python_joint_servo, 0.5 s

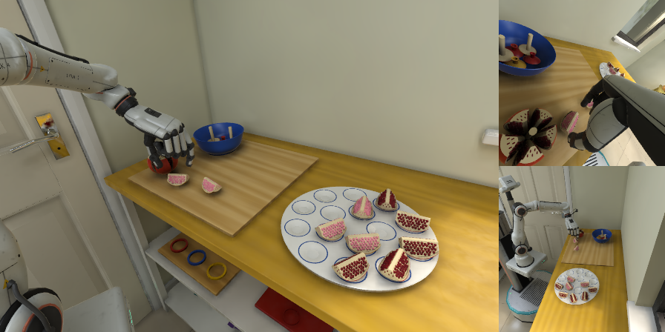R joints -62 10 98 -66 95 77, 419 389 92, 0 -1 -100, 83 -56 0, 47, tips 21 19 177, 21 114 178, 9 62 105, -14 57 93, -30 55 85. Torso joints 333. Base. Camera 282 -365 452, 41 77 -48, 86 -51 -9
arm.servo_j([-1.084, 0.182, 1.707, -1.157, 1.660, 1.344])
arm.gripper.move(0.047)
arm.move_thumb(0.021, 0.019, 0.177)
arm.move_index(0.021, 0.114, 0.178)
arm.move_middle(0.009, 0.062, 0.105)
arm.move_ring(-0.014, 0.057, 0.093)
arm.move_little(-0.030, 0.055, 0.085)
torso.move(0.333)
base.move(0.000, 0.000, 0.000)

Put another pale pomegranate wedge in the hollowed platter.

arm.servo_j([-1.082, 0.189, 1.729, -1.148, 1.628, 1.375])
arm.gripper.move(0.048)
arm.move_index(0.022, 0.114, 0.178)
arm.move_little(-0.030, 0.055, 0.084)
